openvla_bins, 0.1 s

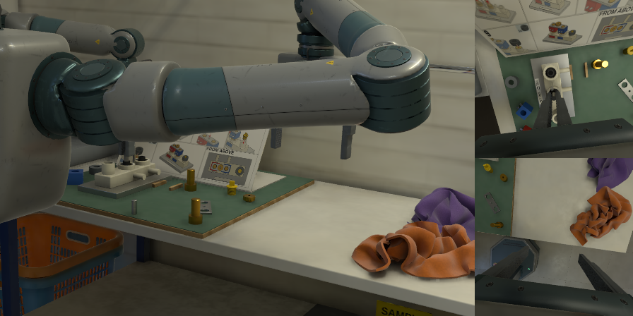R 132 -21 1327, -4 97 22, 86 15 -49, 128. L -270 -19 1779, -4 97 23, 86 15 -49, 11. Base. Camera 495, 4 -97 -23

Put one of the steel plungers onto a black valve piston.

128 128 128 128 128 128 255 128 130 128 128 128 128 0 128 128 128
